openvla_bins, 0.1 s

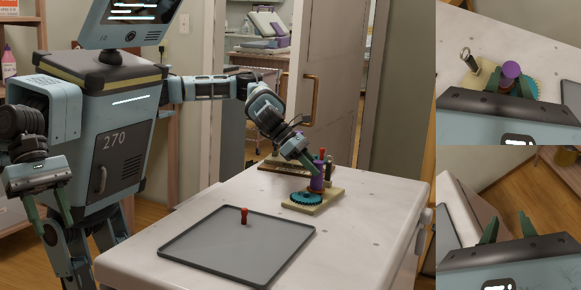R -296 144 891, 40 88 -24, -77 18 -61, 43. L 296 74 1478, 67 73 -13, -42 23 -88, 31. Base. Camera 563, 4 -96 -27

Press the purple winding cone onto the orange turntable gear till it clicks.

128 128 128 128 128 128 99 128 125 127 128 128 128 0 128 128 128
